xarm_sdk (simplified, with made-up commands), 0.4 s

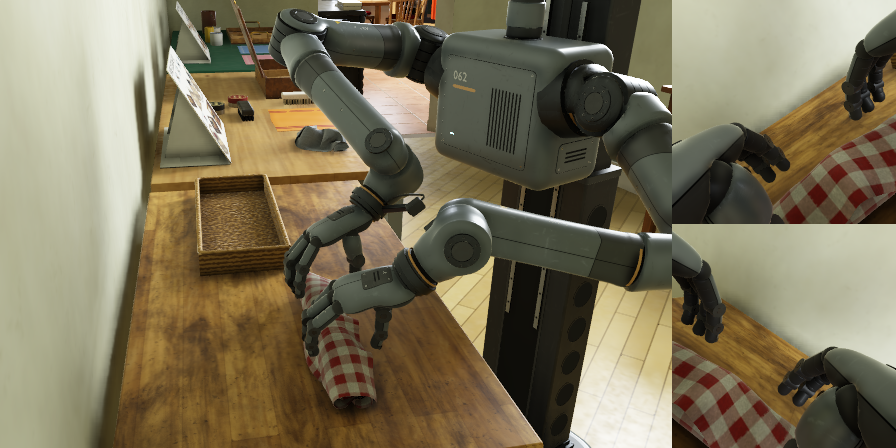R 509 59 70, 21 11 -97, 95 -27 18, 74, tips 17 1 124, 28 92 125, 6 92 124, -17 93 121. L 561 191 71, 7 -24 -97, -87 47 -18, 74, tips 17 -1 124, 28 -92 125, 6 -92 125, -17 -92 121. Base. Camera 1006 828 578, -51 -76 -40, -83 55 1
right.set_servo_cartesian([509.3, 58.8, 70.0, 169.7, -9.2, 76.0])
right.set_gripper_position(658)
right.move_thumb(17.1, 1.0, 123.8)
right.move_index(27.7, 91.8, 125.0)
right.move_middle(5.6, 91.8, 124.3)
right.move_ring(-16.7, 92.6, 120.9)
left.set_servo_cartesian([561.3, 191.2, 70.6, -169.5, -9.8, -120.1])
left.set_gripper_position(656)
left.move_thumb(16.8, -1.3, 123.9)
left.move_index(27.7, -91.8, 124.8)
left.move_middle(5.6, -91.9, 124.9)
left.move_ring(-16.7, -92.3, 120.8)
base.move(0.0, 0.0, 0.0)

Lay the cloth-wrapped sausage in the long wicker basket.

right.set_servo_cartesian([514.4, 60.0, 49.5, 170.9, -9.3, 74.8])
right.move_thumb(17.3, 0.7, 123.7)
right.move_index(27.5, 91.8, 125.0)
right.move_ring(-17.0, 92.9, 120.8)
left.set_servo_cartesian([565.8, 183.8, 49.6, -170.9, -9.8, -120.4])
left.set_gripper_position(657)
left.move_thumb(16.9, -1.4, 123.9)
left.move_index(27.6, -92.1, 124.9)
left.move_ring(-16.9, -92.9, 120.9)
